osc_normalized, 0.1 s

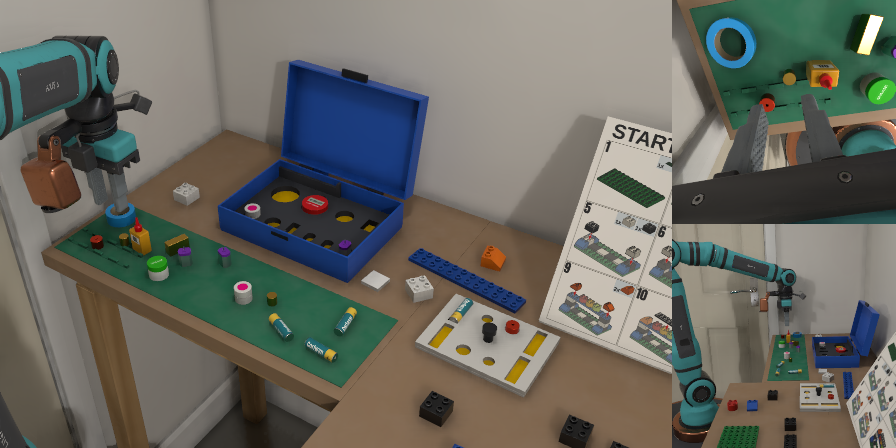R 462 242 871, 1 0 -100, 9 -100 1, 31. Camera -196 -624 1582, 67 45 -59, 56 -83 0

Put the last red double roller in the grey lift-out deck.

[-0.009, 0.015, -0.062, 0.000, -0.001, 0.028, 0.44]
